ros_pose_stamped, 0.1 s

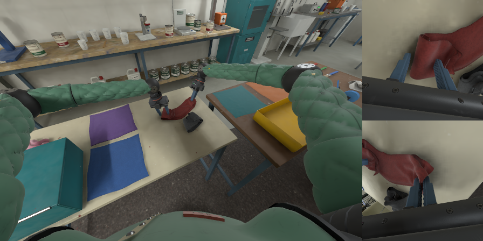R 853 -152 39, -38 37 -85, 61 -59 -53, 5. L 741 55 26, -3 -22 -97, -13 -97 23, 47. Base. Head -5 48. Camera 137 -7 620, 66 -6 -75, -9 -100 0
right_pose: {position: {x: 0.8527, y: -0.1522, z: 0.0389}, orientation: {x: -0.885, y: -0.373, z: 0.109, w: 0.254}}
right_gripper: {position: 0.0052}
left_pose: {position: {x: 0.7410, y: 0.0552, z: 0.0262}, orientation: {x: 0.991, y: -0.064, z: -0.007, w: 0.114}}
left_gripper: {position: 0.0467}
base: {forward: 0.0000, left: 0.0000, turn_left: 0.000}
head: {pan: -0.086, tilt: 0.838}

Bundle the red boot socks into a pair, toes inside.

right_pose: {position: {x: 0.8526, y: -0.1520, z: 0.0390}, orientation: {x: -0.885, y: -0.373, z: 0.109, w: 0.256}}
right_gripper: {position: 0.0000}
left_pose: {position: {x: 0.7408, y: 0.0542, z: 0.0235}, orientation: {x: 0.991, y: -0.064, z: -0.007, w: 0.113}}
base: {forward: 0.0000, left: -0.0001, turn_left: 0.000}
